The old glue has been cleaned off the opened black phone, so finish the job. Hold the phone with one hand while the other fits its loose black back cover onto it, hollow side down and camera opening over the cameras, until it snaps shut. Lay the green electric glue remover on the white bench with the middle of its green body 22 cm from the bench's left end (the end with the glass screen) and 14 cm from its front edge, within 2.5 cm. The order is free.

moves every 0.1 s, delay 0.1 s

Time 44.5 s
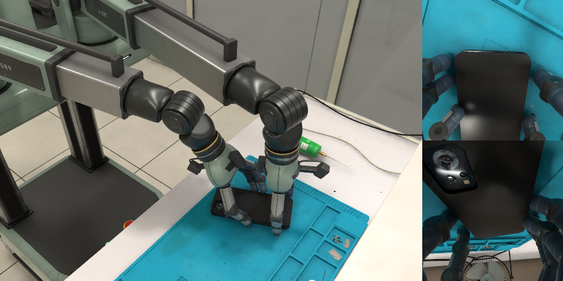C541 R521658383554583488534491594068t500456646i512543647m488538647e466605400 L536659379510600500474503404081t500550646i512452647m488452647e514597398

R500499500
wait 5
R500499500500499500500t500501500i500498500
Rt500499500i500500501
Rt500498500i500502500m500502500
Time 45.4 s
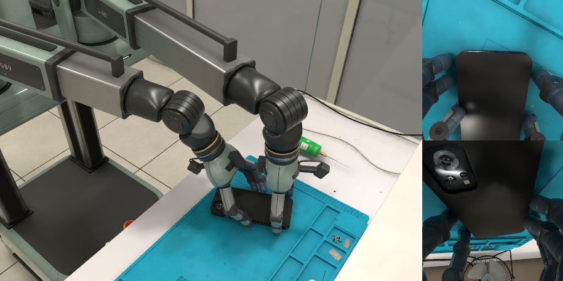C541 R521658382554583488534491594068t500456646i512543647m488538647e466605400 L536659379510600500474503404081t500550646i512452647m488452647e514597398

Rt500496500i500504500m500505500
Rt500496500i500504500m500505500
Rt500498500i500502500m500507500
hold
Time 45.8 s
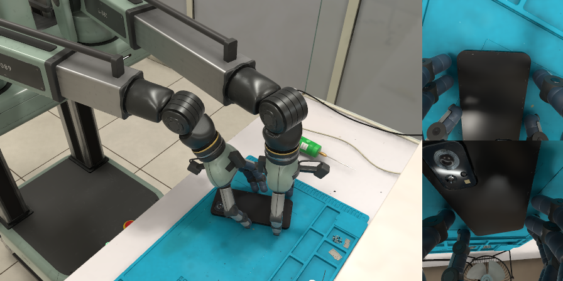C541 R521658382554583488534491594075t500452646i512547647m488542647e466605400 L536659379510600500474503404081t500550646i512452647m488452647e514597398

hold
hold
hold
R500496500
R500489500
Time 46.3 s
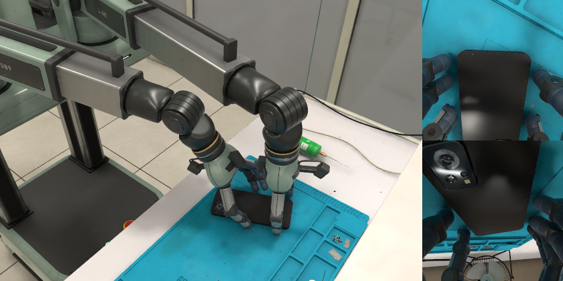C541 R521658382554583488534491594079t500452646i512547647m488547647e466605400 L536659379510600500474503404081t500550646i512452647m488452647e514597398

R500486500
hold
hold
hold
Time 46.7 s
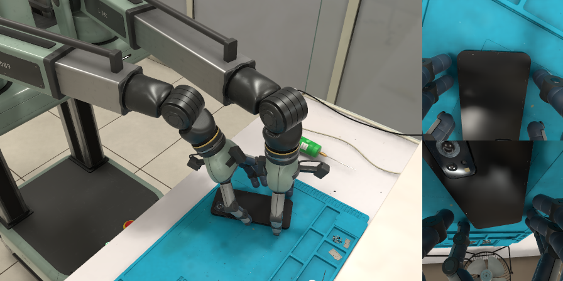C541 R521655382554583488534491594079t500452646i512547647m488547647e466603400 L536659379510600500474503404081t500550646i512452647m488452647e514597398

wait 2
R500499500501502501500t500512500i500490500m500489500 L499500500t500494500i500504500m500505500
R500500500502503502500i500490500
R501500500502503503500t500511499i500489499m500489499 L499501500i500504500m500505500
R501500500503503503500t500506500m500499500 L500501500i500504500m500504500
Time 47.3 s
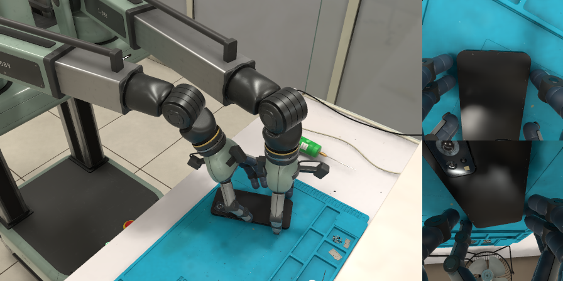C541 R521655382553584488535491593063t500460646i512541647m488539647e466602400 L535659379510600500474503404074t500546646i512454647m488455647e513598398

R501500500503504503500t500504499m500497499 Lt500501500i500501500m500502500
R501500500503504503500t500504500i500496500m500495500 Lt500499500i500501500m500503500
Rt500504500i500495500m500495500 Lm500502500
R501500500m500496500 Lt500496500i500503500m500504500
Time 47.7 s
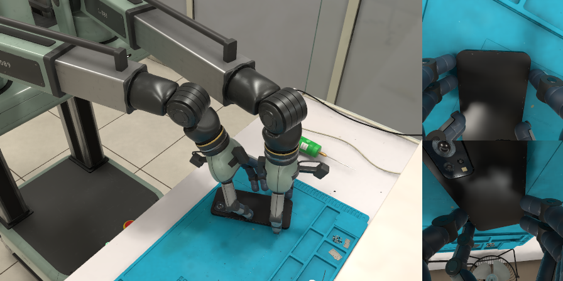C541 R522655382550586489539489591051t500466645i512534647m488534646e469601399 L535659379510600500474503403072t500545646i512456647m488456647e513598398

Rt500503500
Rt500501500i500499500m500500501
Rt500499500i500499500m500499500 Lm500505500
Rt500499500
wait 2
R500501500 L500501500t500493500i500505500m500507500
R500502500 L500502500t500491499i500507499m500508499
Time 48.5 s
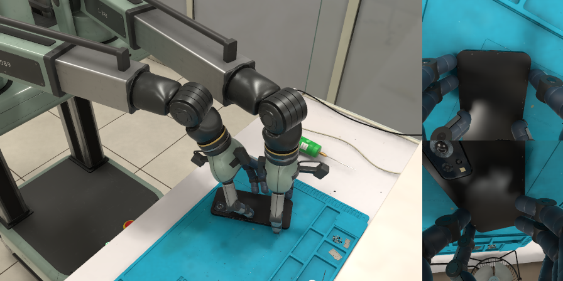C541 R522655382549587489540489591044t500469645i512530647m488530646e469601399 L535659379510600500474503404071t500545646i512457647m488457647e513598398

R500503500 Lt500490499
R500504500 Lm500509499
R500504500
R500505500
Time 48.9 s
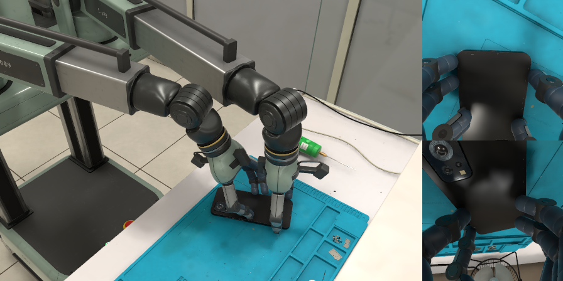C541 R522656382549587489540489591044t500469645i512530647m488530646e469602399 L535659379510600500474503404069t500544645i512458646m488458646e513598398

hold
hold
hold
R498498498t500498501 L500501500t500492500i500505500m500507500
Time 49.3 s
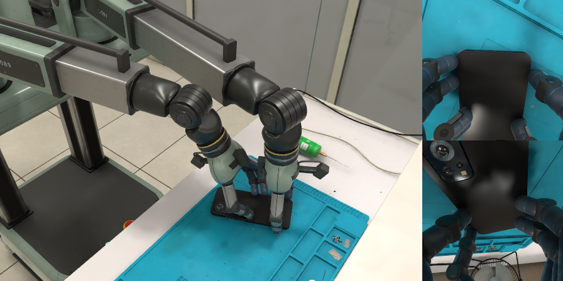C541 R522656382549586488540490591043t500470645i512530647m488530646e469602400 L535659379510600500474503404069t500544645i512458646m488458646e514598398

R495492494 L500500500t500494500i500504500m500506500
R489484487 L500499500
R483476481 Lt500495500i500503500m500505500
R476472475t500501500 L500498500
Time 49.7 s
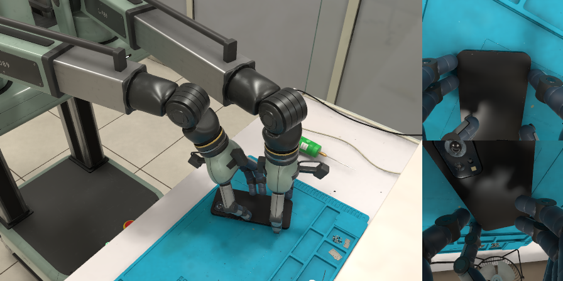C541 R520654380549587489540489591045t500468646i512530647m488530646e468601398 L535659379510600500474503404070t500544645i512458646m488458646e513598398

R472471472t500501500 L500497500t500497500i500502500m500504500
R477478477
hold
Lt500496500
